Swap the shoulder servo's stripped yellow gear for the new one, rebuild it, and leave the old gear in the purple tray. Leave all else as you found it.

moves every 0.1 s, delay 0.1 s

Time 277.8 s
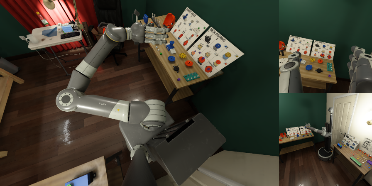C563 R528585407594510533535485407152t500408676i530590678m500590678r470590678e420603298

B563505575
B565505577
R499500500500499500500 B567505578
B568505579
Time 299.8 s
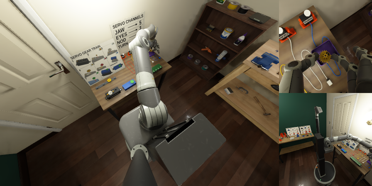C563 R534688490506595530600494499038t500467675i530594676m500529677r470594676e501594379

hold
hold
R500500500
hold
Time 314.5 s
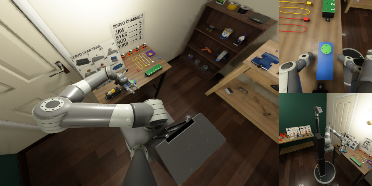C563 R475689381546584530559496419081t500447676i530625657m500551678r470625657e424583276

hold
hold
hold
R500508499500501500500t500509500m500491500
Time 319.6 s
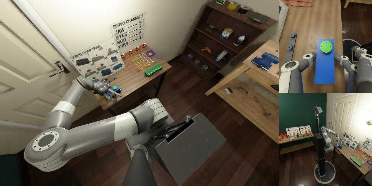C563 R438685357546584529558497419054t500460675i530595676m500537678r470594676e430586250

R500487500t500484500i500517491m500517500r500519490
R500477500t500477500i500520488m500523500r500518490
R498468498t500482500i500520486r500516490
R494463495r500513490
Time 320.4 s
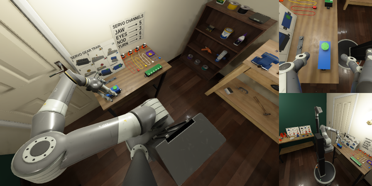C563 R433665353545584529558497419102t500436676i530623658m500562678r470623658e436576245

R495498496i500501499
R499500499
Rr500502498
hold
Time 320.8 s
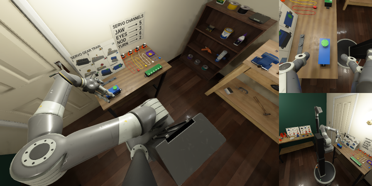C563 R430664351546584529558497419103t500436676i530624657m500562678r470622659e437576244

hold
hold
hold
hold
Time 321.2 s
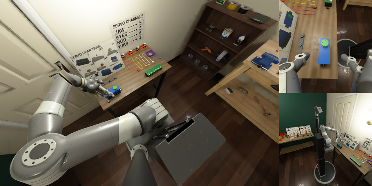C563 R430664351546584529558497419103t500436676i530624657m500562678r470622659e436576244

hold
hold
hold
hold
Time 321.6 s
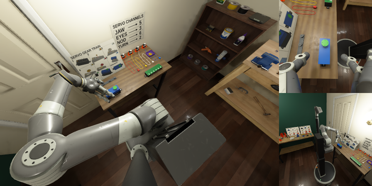C563 R430664351546584529558497419103t500436676i530624657m500562678r470622659e436576244

done
